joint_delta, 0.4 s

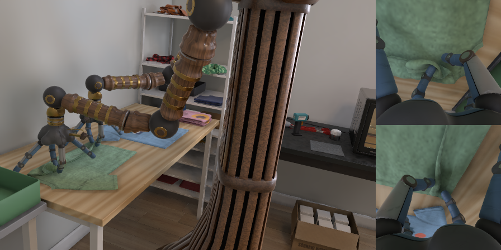R joints 61 43 -101 101 42 -91 86, 580 -217 814, 0 0 -100, 75 -66 0, 28, tips 0 -24 179, 146 0 158, 0 24 179, -145 0 158. L joints -61 22 59 91 -20 -102 -47, 619 82 816, 0 0 -100, -68 73 0, 27, tips 0 24 179, 146 0 158, 0 -23 179, -146 0 158. Torso joints 477. Base. Camera 54 1207 1427, 6 -95 -32, -99 -9 9

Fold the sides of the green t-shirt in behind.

R501497497505497497504512t500494500i499500501m500507500r500500500 L497493502507505497500514t500507500i501500500m500493500r500500500
